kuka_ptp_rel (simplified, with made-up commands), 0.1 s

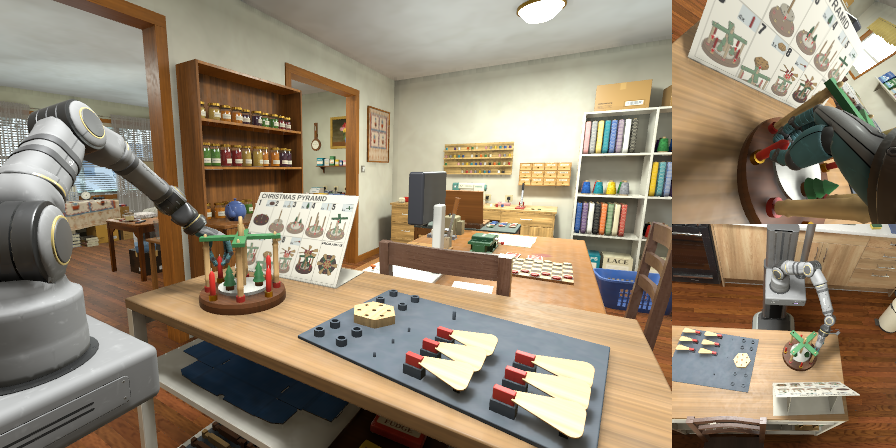R joints -54 46 -26 83 -28 41 89, 551 233 928, 5 0 -100, 85 -52 4, 7, tips 13 30 104, 20 50 105, 5 49 105. Torso joints 578. Base. Camera -78 -561 1190, 84 53 -16, 53 -85 0

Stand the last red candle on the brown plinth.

PTP_REL {A1 -0.01, A2 0.18, A3 -0.01, A4 -0.02, A5 0.00, A6 -0.12, A7 0.10}
GRIP(0.0)
